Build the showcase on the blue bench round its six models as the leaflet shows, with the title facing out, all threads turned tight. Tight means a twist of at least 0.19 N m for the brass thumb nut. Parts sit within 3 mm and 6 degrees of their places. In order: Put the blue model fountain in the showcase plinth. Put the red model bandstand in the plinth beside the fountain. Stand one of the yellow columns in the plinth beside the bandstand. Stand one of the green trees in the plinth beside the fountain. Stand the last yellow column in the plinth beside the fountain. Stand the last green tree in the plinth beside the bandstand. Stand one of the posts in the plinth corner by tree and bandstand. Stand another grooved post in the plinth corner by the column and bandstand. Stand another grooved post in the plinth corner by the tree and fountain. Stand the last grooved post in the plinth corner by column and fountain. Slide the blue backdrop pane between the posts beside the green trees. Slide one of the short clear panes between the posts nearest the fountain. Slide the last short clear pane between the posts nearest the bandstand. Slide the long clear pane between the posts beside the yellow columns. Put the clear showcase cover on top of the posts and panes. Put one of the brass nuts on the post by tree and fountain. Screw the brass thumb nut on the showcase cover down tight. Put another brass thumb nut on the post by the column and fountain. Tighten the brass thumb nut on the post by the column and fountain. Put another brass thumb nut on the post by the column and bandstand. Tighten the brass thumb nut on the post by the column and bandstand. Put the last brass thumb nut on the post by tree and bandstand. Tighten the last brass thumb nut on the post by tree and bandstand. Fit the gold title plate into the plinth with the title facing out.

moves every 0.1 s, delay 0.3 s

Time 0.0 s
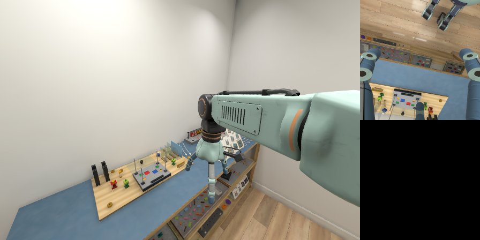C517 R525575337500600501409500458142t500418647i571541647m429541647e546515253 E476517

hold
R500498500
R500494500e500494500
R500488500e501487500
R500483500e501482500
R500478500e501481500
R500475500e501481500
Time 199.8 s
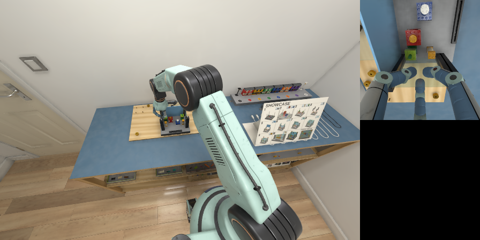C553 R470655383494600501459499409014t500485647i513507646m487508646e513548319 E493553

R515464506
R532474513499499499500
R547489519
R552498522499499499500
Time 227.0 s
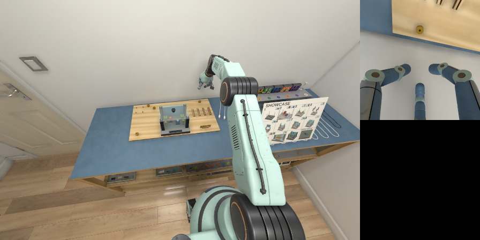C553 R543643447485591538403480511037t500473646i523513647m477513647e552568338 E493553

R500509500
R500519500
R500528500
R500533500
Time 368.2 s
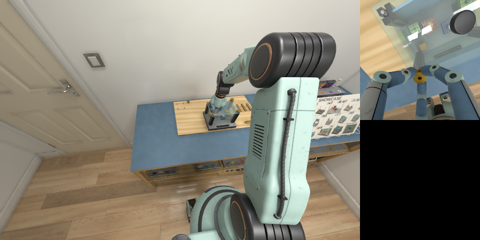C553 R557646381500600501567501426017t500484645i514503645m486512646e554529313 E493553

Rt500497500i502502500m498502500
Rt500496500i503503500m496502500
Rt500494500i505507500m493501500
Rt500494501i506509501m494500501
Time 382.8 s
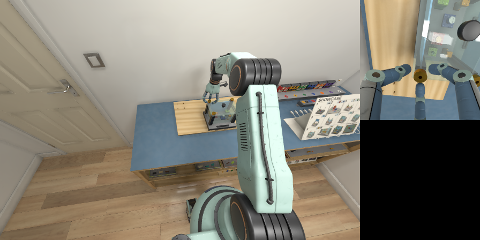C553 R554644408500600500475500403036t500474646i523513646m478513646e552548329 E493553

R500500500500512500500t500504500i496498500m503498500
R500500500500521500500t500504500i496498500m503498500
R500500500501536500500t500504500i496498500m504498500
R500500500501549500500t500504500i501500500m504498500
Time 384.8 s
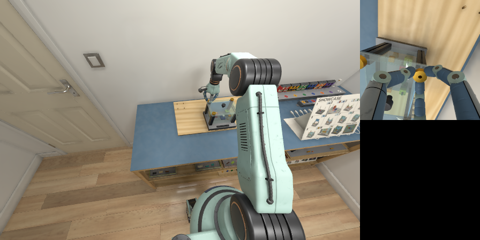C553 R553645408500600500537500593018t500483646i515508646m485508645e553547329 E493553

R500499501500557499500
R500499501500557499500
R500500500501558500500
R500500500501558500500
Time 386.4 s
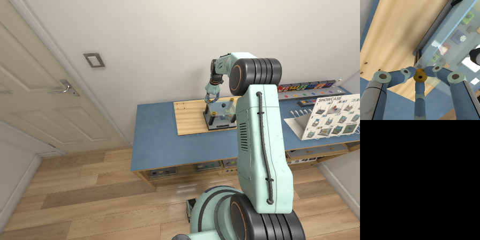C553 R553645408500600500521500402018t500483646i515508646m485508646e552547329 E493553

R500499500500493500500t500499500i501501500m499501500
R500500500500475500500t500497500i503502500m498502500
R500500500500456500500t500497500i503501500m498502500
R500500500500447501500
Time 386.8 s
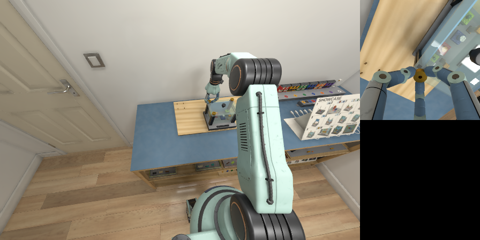C553 R553645408500600500523500403020t500482646i516509646m484508646e553547329 E493553

R500500500500445501500i502501500
R500500500500444500500t500499500m499501500
R500500500500446500500t500498500m498501500
R500500500499446500500
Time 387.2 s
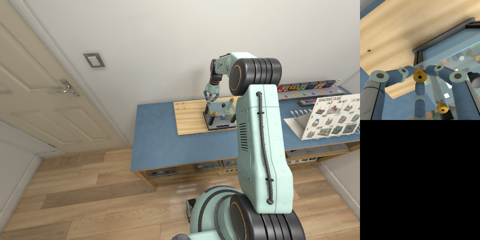C553 R553645408500600500578500437026t500479646i519510646m482510646e553547329 E493553

R500500500499446500500
R500500500500445501500
R500500500500445501500
R501500500500445500500
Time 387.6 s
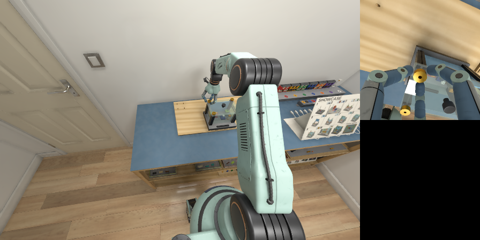C553 R553645408500600500599500515029t500477646i520511646m481511646e552548329 E493553

R500500500500444500500
R500500500500445500500
R500500500500445500500
R500500500499445500500
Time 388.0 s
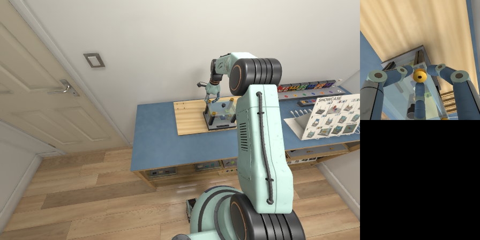C553 R554645408500600500556500583030t500477646i520511646m480511646e553547329 E493553

R500500500499446500500
R500500500500445501500
R500500500500444501500
R500500500500446500500
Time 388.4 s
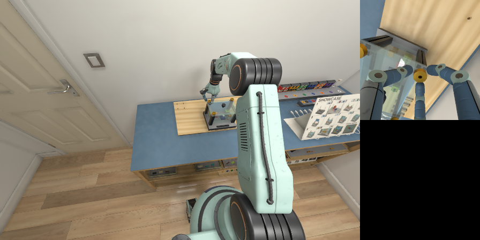C553 R553645408500600500477500597030t500477646i520511646m480511646e552548329 E493553

R500500500500445500500
R500500500500444500500
R500500500500444500500
R500500500500445500500
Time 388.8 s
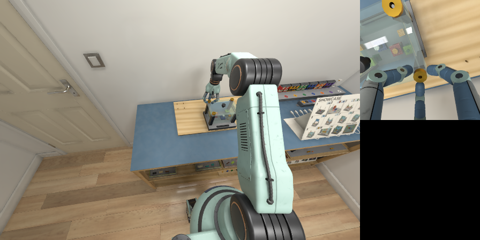C553 R553645408500600500413500548030t500477646i520511646m480511646e553547329 E493553

R500500500500446500500
R500500500500446500500
R500500500500445500500
R500500500500446500500
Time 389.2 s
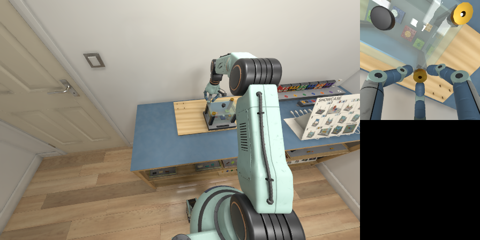C553 R553645408500600500405500468030t500477646i520511646m480511646e553547329 E493553

R500500500500448500500
R500500500500468500500
R500500500500488500500
hold
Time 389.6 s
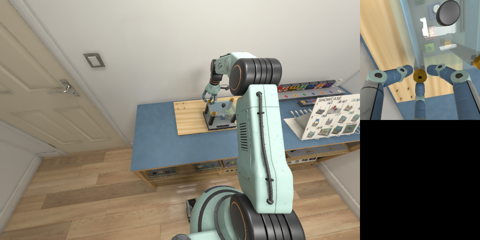C553 R554645408500600500459500409030t500477646i520511646m480511646e553547329 E493553

hold
R499499500500501500500t500504500i496498500m503498500
R499499500500503500500
R500499500500505500500
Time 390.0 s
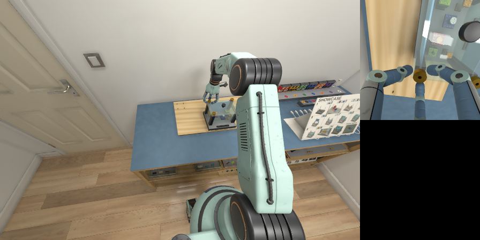C553 R554645408500600500478500403030t500477646i520511646m480511646e553547329 E493553

R500500500500507500500t500504500m503498500
R500500500500512500500i501500500m503498501
R500500500500520500500t500499500m503498500
R500500500500536500500t500504498i493496497m505497497
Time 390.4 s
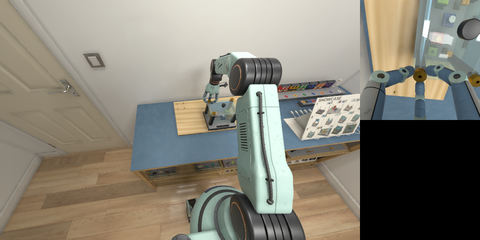C553 R553644408500600500472500404023t500481646i517510647m483510646e552547329 E493553

R500500500500550500500t500509495i487493493m511493493
R500500500500555500500t500511495i486492493m511493493
R500500500500558500500t500512495i486492493m512492493
R500499500500558500500t500513494i484491492m513492492
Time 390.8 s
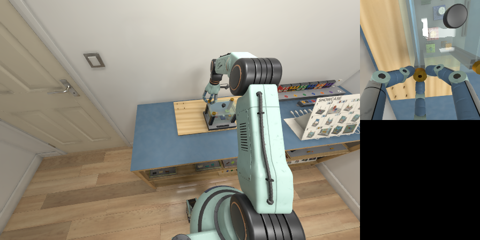C553 R553644408500600500435500424021t500481646i516509646m485509646e553547329 E493553

R500499500500558499500i484491491m514491492
R500500499500557499500
R500500499500557500500i484490491
R500499500500557500500
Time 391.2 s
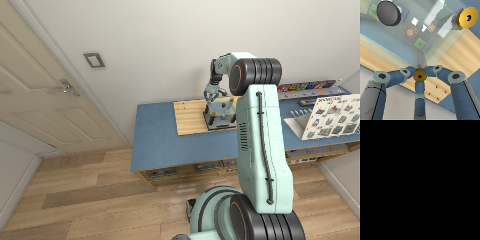C553 R553645408500600500400500499019t500483646i515508646m485508645e552548329 E493553

R500499500500558500500
R499499499500557500500
R499499499500558500500
R499500500500558499500
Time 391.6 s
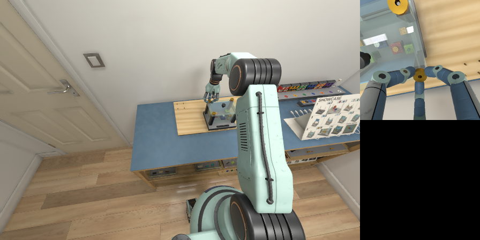C553 R553645408500600500434500575018t500482646i515508646m485507645e552548329 E493553

R499499500500557499500
R499499500501557500500
R499500500501556500500i486489492m516493491
R499499500500557500500
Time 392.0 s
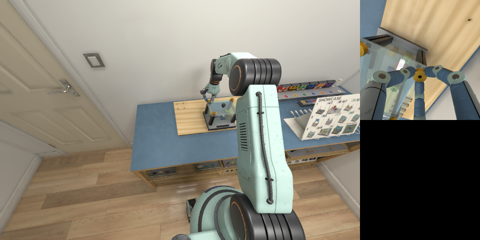C553 R553645408500600499516501599018t500482646i515508646m485507646e552548329 E493553

R499499500500557500500
R499500500500558499500
R499500501500557499500
R499499501501558499500i484489491m514491492
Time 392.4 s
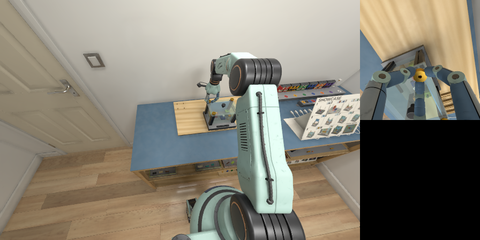C553 R553645408500600500585501553018t500483646i515508646m485508646e553548329 E493553

R500499501501557500500
R500500501501558500500
R500500501500558500500
R500499501500557500500
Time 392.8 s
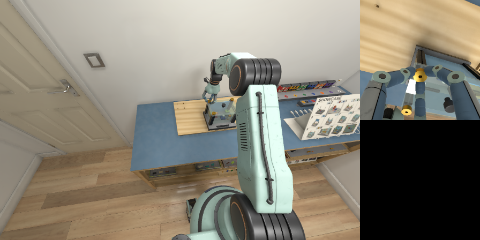C553 R553645408500600500595500470018t500483646i516508646m486509646e553547329 E493553

R500499501500553499500
R500500500500533499500
R500500500500512500500
hold
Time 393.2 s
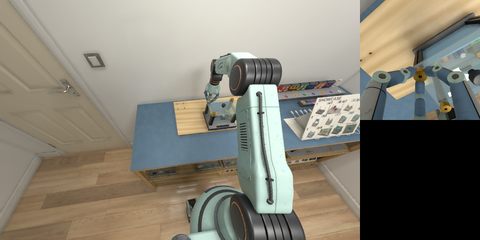C553 R553645408500600500540500408018t500483646i515508646m486508646e552547329 E493553

hold
R500499500500498500500t500510496i488492493m510493494
R500499500500493500500t500503499i496497498m504498498
R500500500500475500500t500499500i501500500m499501500
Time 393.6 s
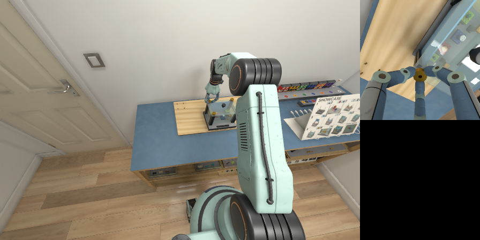C553 R553645408500600500521500402018t500483646i516508646m486508645e552547329 E493553

R500500501500456500500t500497500i503501500m498502500
R500500501500446500500i503501500m498502500
R500500500500445501500
R500500500500445501500
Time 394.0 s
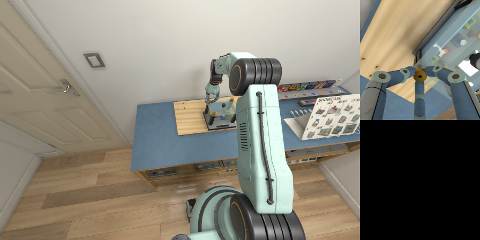C553 R553645408500600500546500411022t500481646i516509647m484509646e552547329 E493553

R500500500500444500500t500499500i501501500m499501500
R500500500500445500500i501501500
R500500500499446500500t500499500m499501500
R501500500499445500500t500499500
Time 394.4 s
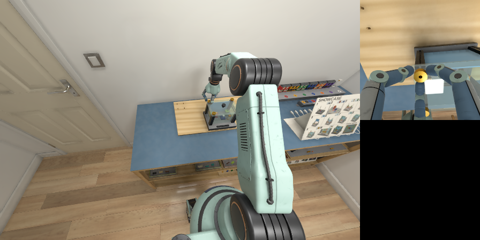C553 R553645408500600500597500474026t500479646i519510646m482510646e552547329 E493553

R500500500500445501500
R500500500500446501500
R500500500500446500500t500499500m499500500
R500500500500444500500
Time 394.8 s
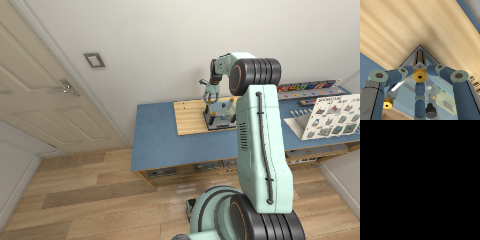C553 R553645408500600500584500554028t500478646i520511646m481511646e553547329 E493553

R500500500500445500500
R500500500499446500500
R500500500499445500500
R500500500500445501500
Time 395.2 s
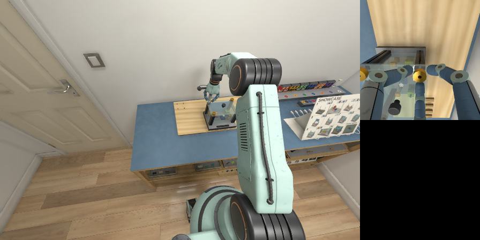C553 R553645408500600500518500598029t500477646i520511646m480511646e553547329 E493553

R500500500500444501500
R500500500500445500500
R500500500500446500500
R500500500500445500500
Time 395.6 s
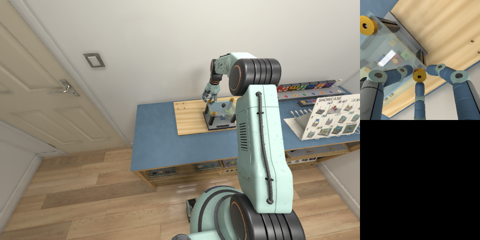C553 R553645408500600500439500579030t500477646i520511646m480511646e553548329 E493553

R500500500500445500500
R500500500500444500500
R500500500500444500500
R500500500500445500500
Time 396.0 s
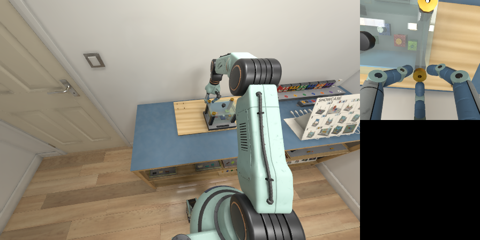C553 R553645408500600500400500509030t500477646i520511646m480511646e553548329 E493553

R500500500500445500500
R500500500500445500500
R500500500500448500500
R500500500500469500500
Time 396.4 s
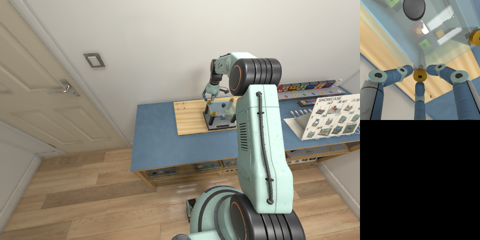C553 R553645408500600500426500433030t500477646i520511646m480511646e552547329 E493553

R500500500500489500500
hold
hold
R500500500500502500500t500504500i496498500m503498500
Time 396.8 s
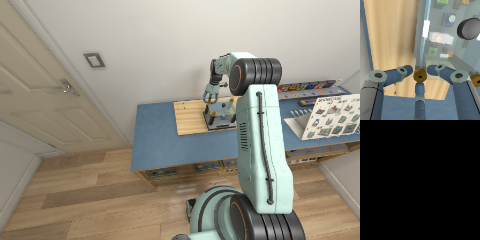C553 R553645408500600500477501403030t500477646i520511646m480511646e552547329 E493553

R500499499500503500500
R500499499500504500500i496498500m503498500
R500500500500507500500t500504500i496498500m504498500
R500500501500513500500t500499500i496498500
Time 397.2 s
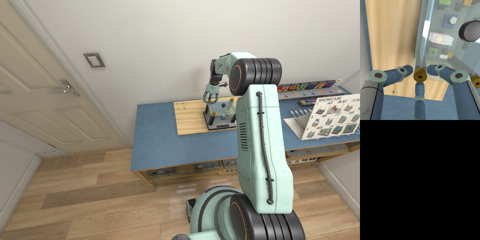C553 R553645408500600500476501403027t500479646i518510647m481510646e552547328 E493553

R500500500500520500500t500501500i498499499m501500500
R500501500500536500500t500505497i492496495m507496496
R500501500500550500500t500512495i485493492m513492493
R499500500500556500500t500514493i482492489m516489490
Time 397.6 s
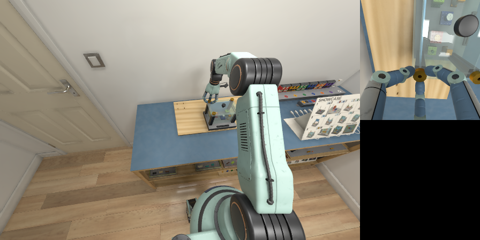C553 R553644408500600500461500408022t500480647i516509647m484510647e552547328 E493553

R499499500500556500500t500513494i482492490m515489491
R499499500500558500500i482493491
R500499501500558500500m514489491
R500499501500558499500i483494491
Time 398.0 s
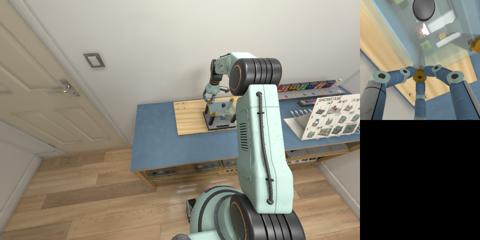C553 R553645408500600500410500457018t500482646i515506646m485509646e552547329 E493553

R500499500500558499500
R500500500500558500500
R500499500500557500500
R500499500500557500500i482495491m514489491
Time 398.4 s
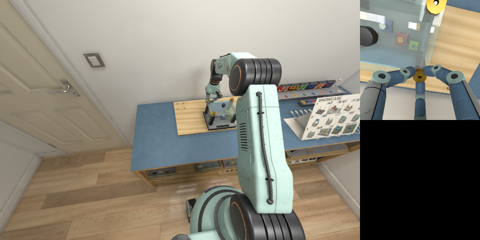C553 R553645408500600500409500542018t500482646i515506646m485509646e552548329 E493553

R500500500500558499500
R500499500500557499500
R500499500501557500500
R501499500501558500500
